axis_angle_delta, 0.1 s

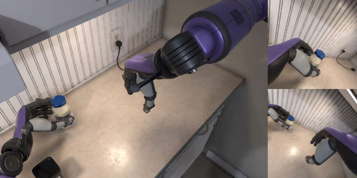R 708 -72 236, 0 0 -100, 96 -29 0, 81, tips 26 29 217, 37 135 220, 7 135 219, -22 136 213, -48 140 192. L 989 137 90, 3 -90 -44, -100 -3 0, 101, tips 26 -18 218, 37 -145 219, 7 -146 219, -22 -147 213, -48 -151 191. Camera 345 339 851, 48 -50 -72, -72 -70 1

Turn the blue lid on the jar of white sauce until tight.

right position: 0.0 0.0 0.0; gripper: 8.1; thumb: 0.0 0.0 0.0; index: 0.0 0.0 0.0; middle: 0.0 0.0 0.0; ring: 0.0 0.0 0.0; little: 0.0 0.0 0.0
left position: 0.1 2.3 0.7; rotation: -0.90 0.39 -0.20 0.1; gripper: 10.3; thumb: 0.0 0.1 0.0; index: 0.0 -0.1 0.0; middle: 0.0 0.0 0.0; ring: 0.0 0.0 0.0; little: 0.0 0.0 0.0
